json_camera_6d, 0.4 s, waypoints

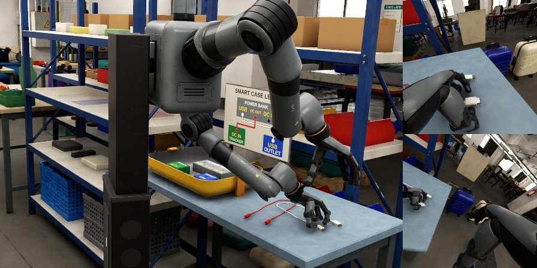R 345 122 1296, -4 97 22, 95 -3 30, 96, tips 17 -13 122, 29 106 123, 6 107 125, -18 107 121. L 394 311 1611, 24 96 -16, -70 6 -71, 19, tips 17 -22 108, 26 -70 109, 6 -44 75, -13 -40 66. Base. Camera 651, 4 -97 -22
{"right": {"position": [0.345, 0.122, 1.296], "rotation": [-0.300, -0.222, 0.928, 0.953, -0.029, 0.302], "gripper": 0.096, "thumb": [0.017, -0.013, 0.122], "index": [0.029, 0.106, 0.123], "middle": [0.006, 0.107, 0.125], "ring": [-0.018, 0.107, 0.121]}, "left": {"position": [0.394, 0.311, 1.611], "rotation": [0.671, -0.280, -0.686, -0.701, 0.061, -0.711], "gripper": 0.019, "thumb": [0.017, -0.022, 0.108], "index": [0.026, -0.070, 0.109], "middle": [0.006, -0.044, 0.075], "ring": [-0.013, -0.040, 0.066]}, "base": [0.000, 0.000, 0.000]}

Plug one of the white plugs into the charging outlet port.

{"right": {"position": [0.345, 0.122, 1.296], "rotation": [-0.301, -0.222, 0.928, 0.953, -0.029, 0.302], "gripper": 0.096, "thumb": [0.017, -0.013, 0.122], "index": [0.029, 0.106, 0.124], "middle": [0.006, 0.107, 0.125], "ring": [-0.018, 0.107, 0.121]}, "left": {"position": [0.398, 0.328, 1.627], "rotation": [0.667, -0.285, -0.689, -0.707, 0.052, -0.705], "gripper": 0.019, "thumb": [0.017, -0.022, 0.108], "index": [0.026, -0.070, 0.109], "middle": [0.006, -0.044, 0.076], "ring": [-0.013, -0.040, 0.066]}, "base": [0.000, 0.000, 0.000]}
